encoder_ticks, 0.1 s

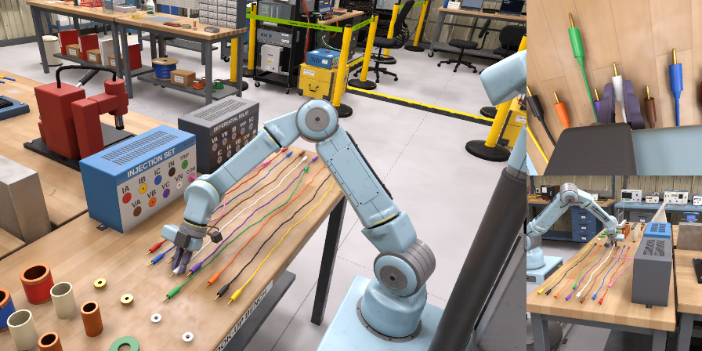R joints 13 41 44 104 -9 37 -78, 544 248 895, 1 50 -86, 100 -3 0, 11. Torso joints 446. Camera 37 811 1596, 40 -77 -50, -87 -49 6
2194,2520,2554,3230,1948,2464,1162,11,446

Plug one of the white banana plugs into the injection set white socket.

2197,2513,2556,3228,1949,2471,1163,0,447
